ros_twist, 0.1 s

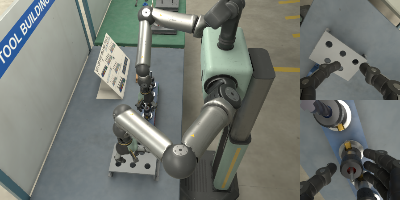R 421 -71 149, -1 1 -100, 95 -30 -1, 46, tips 0 -32 145, 23 31 146, 0 31 147, -23 30 147. L 453 351 315, 1 0 -100, 85 52 1, 32, tips 0 26 145, 23 -103 129, 0 -24 146, -23 -102 129. Base. Camera 259 891 1346, 9 -65 -75, -99 -9 -5

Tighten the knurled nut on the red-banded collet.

right_twist: {linear: {x: 0.000, y: 0.000, z: 0.000}, angular: {x: 0.02, y: -0.07, z: -0.05}}
right_gripper: {position: 0.039}
right_thumb: {thumb_x: 0.000, thumb_y: 0.030, thumb_z: 0.000}
right_index: {index_x: 0.000, index_y: -0.049, index_z: 0.000}
right_middle: {middle_x: 0.000, middle_y: -0.030, middle_z: 0.000}
right_ring: {ring_x: 0.000, ring_y: -0.030, ring_z: 0.000}
left_twist: {linear: {x: 0.000, y: 0.000, z: 0.000}, angular: {x: 0.00, y: 0.00, z: 0.00}}
left_gripper: {position: 0.032}
left_thumb: {thumb_x: 0.000, thumb_y: 0.000, thumb_z: 0.000}
left_index: {index_x: 0.000, index_y: 0.000, index_z: 0.000}
left_middle: {middle_x: 0.000, middle_y: 0.000, middle_z: 0.000}
left_ring: {ring_x: 0.000, ring_y: 0.000, ring_z: 0.000}
cmd_vel: {linear: {x: 0.000, y: 0.000}, angular: {z: 0.00}}
